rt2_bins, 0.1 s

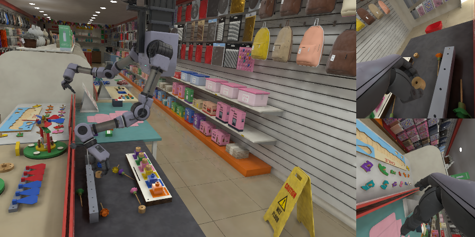R 542 -698 329, -35 -46 -82, 62 -77 16, 96, tips 15 -12 123, 26 105 124, 5 106 125, -16 106 122, -40 102 103. L 385 404 126, 0 0 -100, 74 -67 0, 25, tips 15 -26 124, 22 -67 125, 5 -64 125, -12 -43 56, -28 -40 51. Base. Camera 458 1495 745, -38 -88 -28, -92 37 8

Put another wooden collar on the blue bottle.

0 128 128 128 128 128 128 0 128 128 128 128 128 128 128 128 128 128 128 128 128 128 128 128 128 128 128 128 128 228 128 129 129 128 128 128 128 128 128 128 128 128 128 128 128 123 129 128
